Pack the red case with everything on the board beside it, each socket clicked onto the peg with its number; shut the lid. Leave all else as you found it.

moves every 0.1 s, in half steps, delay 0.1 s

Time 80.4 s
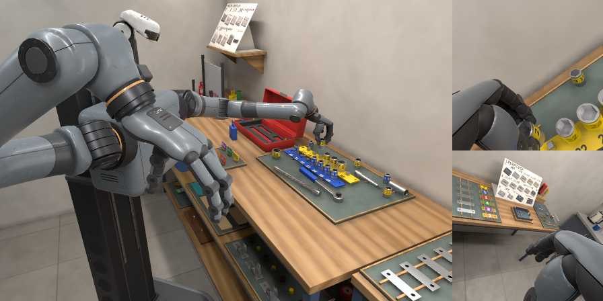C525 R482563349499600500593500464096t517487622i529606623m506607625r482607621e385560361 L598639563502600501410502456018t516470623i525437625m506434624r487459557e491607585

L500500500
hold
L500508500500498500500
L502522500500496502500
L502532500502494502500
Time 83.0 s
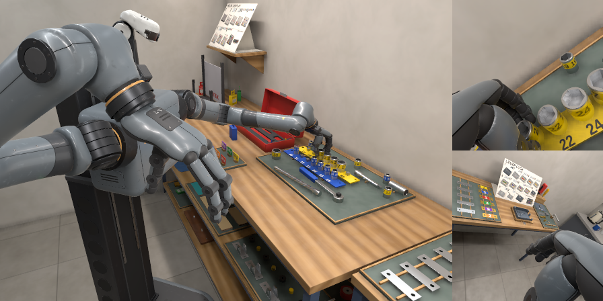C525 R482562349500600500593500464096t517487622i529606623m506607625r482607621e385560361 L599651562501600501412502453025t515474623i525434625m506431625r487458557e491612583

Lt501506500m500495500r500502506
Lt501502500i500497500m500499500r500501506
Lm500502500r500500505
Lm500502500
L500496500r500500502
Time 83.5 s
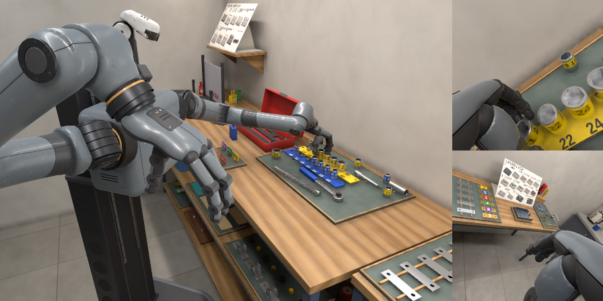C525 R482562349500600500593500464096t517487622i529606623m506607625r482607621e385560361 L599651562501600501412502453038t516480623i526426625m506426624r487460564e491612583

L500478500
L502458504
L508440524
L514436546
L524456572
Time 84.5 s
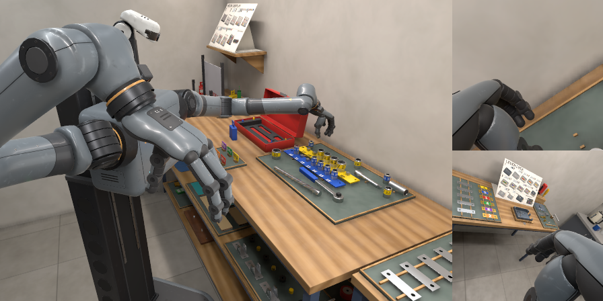C525 R482562350500600500593500464096t517487622i529606623m506607625r482607621e385560361 L606638583501600501412501453037t516480623i526427625m506427624r487460566e494604584

hold
hold
B500500499
B502500491
B506500475
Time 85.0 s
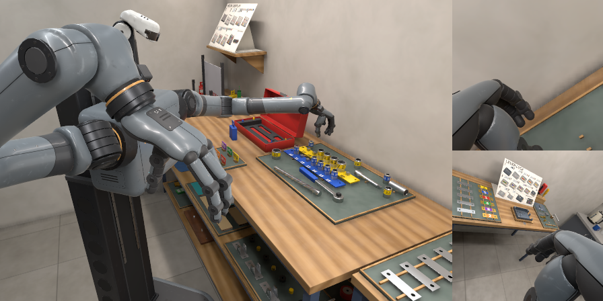C525 R482562349500600500593500464096t517487622i529606623m506607625r482607621e385560361 L606638584501600501412502453037t516480623i526427625m506427624r487460566e495604584

L502500496 B509500457
R500502494 L504500492 B512499442
B514499434
L500498496 B515499432
R498500500 B514499436
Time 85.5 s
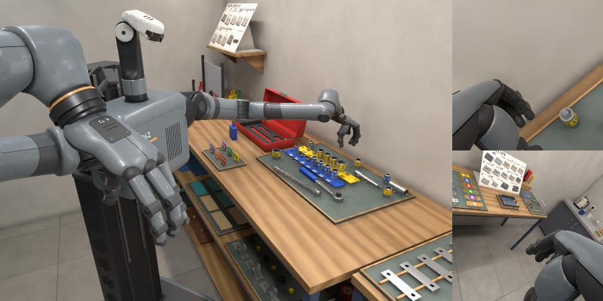C525 R465562339499600500586500450096t517487622i529606623m506607625r482607621e371560366 L625638550501600501405502468037t516480623i526427625m506427624r487460566e515604568

B513499443
B510499454
R500500502 L500500502 B507500470
L498500504 B503500487
R502498504 L498500508e496494508
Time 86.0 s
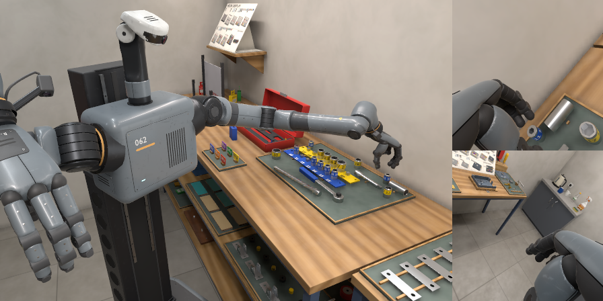C525 R442563330500600500575500434096t517487622i529606623m506607625r482607621e355560375 L641638506501600501401502487037t516480623i526427625m506427624r487460566e536604545

hold
hold
hold
hold
hold
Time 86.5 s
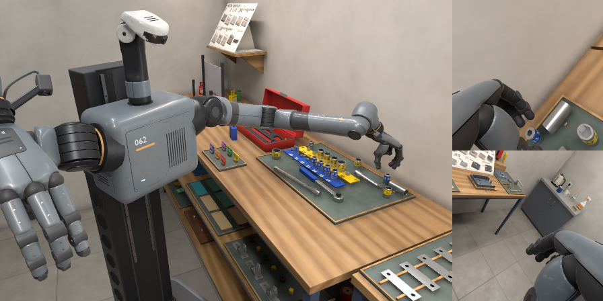C525 R442562330499600500575500434096t517487622i529606623m506607625r482607621e355560375 L640638506502600501401502487037t516480623i526427625m506427624r487460566e536603546

hold
L506502508500510500500t500499500i500501500m500501500
L514506514500520500500t501497500i500503500
L522508522498530502500t501490499i500506499m500505499r500500498
L526510526498536502500t500498500i500502500m500501500r500500501
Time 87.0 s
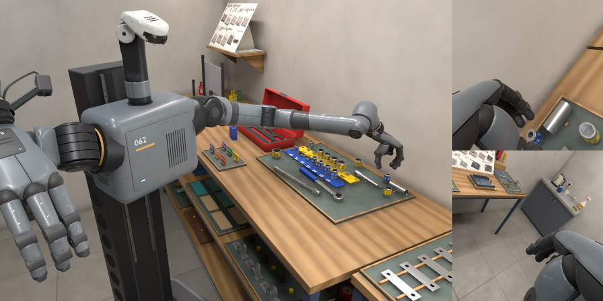C525 R442563330500600500575500434096t517487622i529606623m506607625r482607621e355560375 L642639508501600501400501495035t517479623i526428625m506427624r487460566e536603546

L524510524500532500500t500502500i500498500m500499500r500500501
L518508520500524500500
L510502510500514500500t500503501
hold
hold
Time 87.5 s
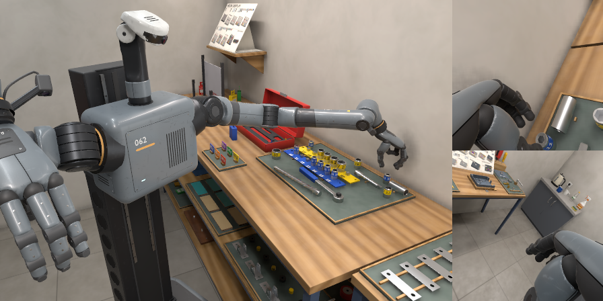C525 R442562330500600500575500434096t517487622i529606623m506607625r482607621e355560375 L647641513500600500402500520034t517478623i526428625m506428624r487460567e537602544

hold
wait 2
L500500502
L498500504
hold
hold
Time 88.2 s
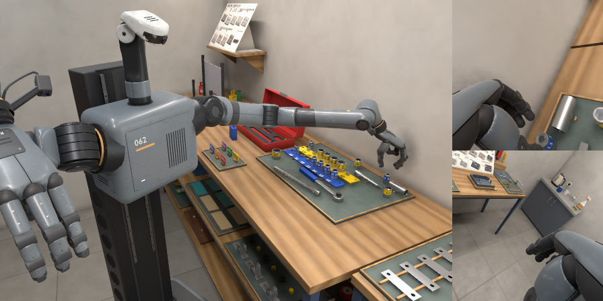C525 R442563330500600500575500434096t517487622i529606623m506607625r482607621e355560375 L647641513500600500402500520035t517479624i526428625m506428624r487460567e537602545

hold
L500524498
L500548498t500495500i500503500m500502500
L498562500t500493500i500505500m500504500
L498554502i500505500m500504500
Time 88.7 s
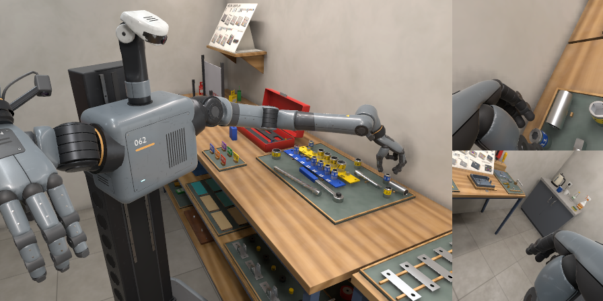C525 R442563330500600500575500434096t517487622i529606623m506607625r482607621e355560375 L647647513500600500402500520031t517477624i526429625m506429624r487460567e537604544

L498534500t500495500i500505500m500504500
Lt500495500i500505500m500504500
Lt500495500i500505500m500504500
Lt500495500i500500499m500504501
Lt500500499m500502500
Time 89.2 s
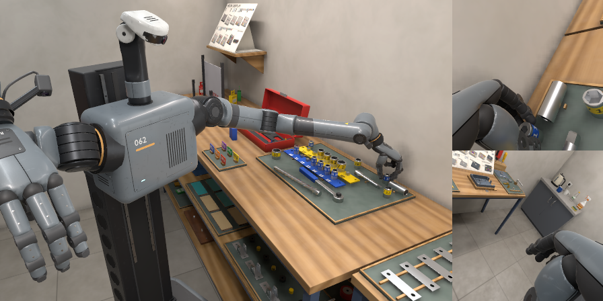C525 R442563330500600500575500434096t517487622i529606623m506607625r482607621e355560375 L646653513500600500402500520018t517469624i525436625m506435625r487460567e536607543

Lt502480493i499511497m500508496r500500499
Lt505462481i498521493m500517491r500500497
L500496500t505462481m500517491
L496478500m500517492r500500497
L492452500r500500497
